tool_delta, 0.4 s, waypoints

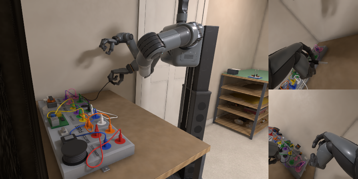R -199 73 1124, -32 83 -45, -52 -55 -65, 9, tips 17 29 108, 26 64 109, 6 44 75, -13 40 67. L -131 264 1013, -38 92 -8, 92 38 3, 0, tips 14 -35 107, 25 -55 109, 6 -45 64, -14 -42 56. Base. Camera 408, 1 28 96, 100 -4 0

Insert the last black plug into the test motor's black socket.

R500500500500500500501t500500500i500500501m500500500r500500500 L413432501524459519500t504492496i499508495m500500499r500499499 B500500500
